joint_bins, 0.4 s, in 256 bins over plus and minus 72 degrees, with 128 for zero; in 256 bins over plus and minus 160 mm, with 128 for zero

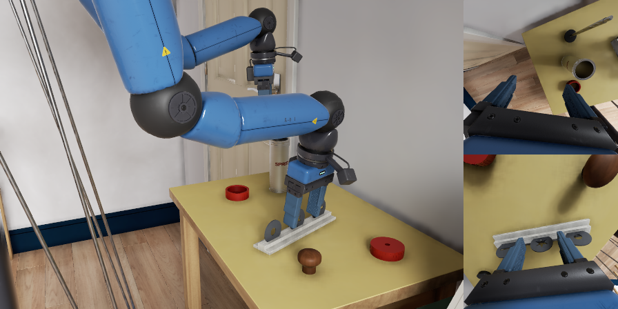R joints -6 8 79 10 -88 -97, 469 -133 46, -4 17 -98, -97 -23 0, 64. L joints -2 26 82 0 -103 145, 599 198 200, 7 -1 -100, -60 -80 -4, 94. Torso joints 830. Camera -35 -749 421, 46 84 -30, 87 -49 -2

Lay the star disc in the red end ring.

128 129 124 128 131 128 174 128 128 128 128 128 128 255 128
